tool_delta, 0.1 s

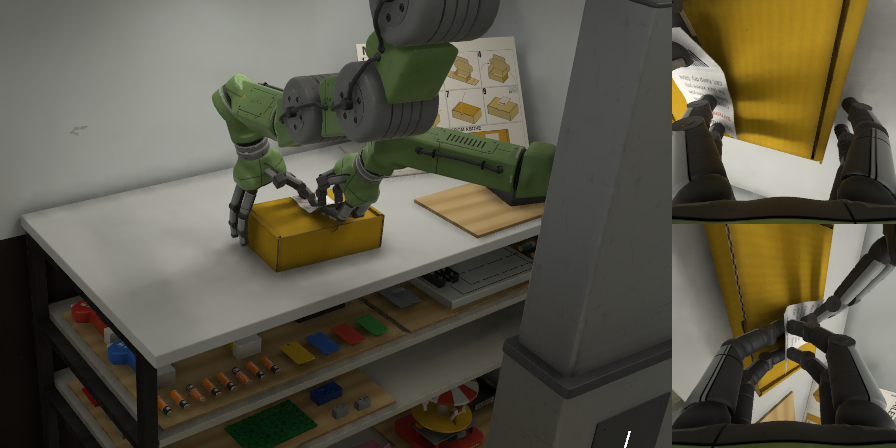R 50 732 1511, -35 76 54, -42 -64 64, 0, tips 19 -3 145, 18 9 144, -18 9 145, -18 -3 145. L -60 773 1529, 26 95 17, -81 31 -51, 126, tips 18 73 146, 18 -81 143, -18 -81 143, -18 73 147. Base. Camera 826, 3 45 89, 100 -8 0

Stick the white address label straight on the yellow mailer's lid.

R501501500500500500500t500505498i499491496m499491496r499505498 L504504514495501498498t500500500i500512505m500511505r500500500
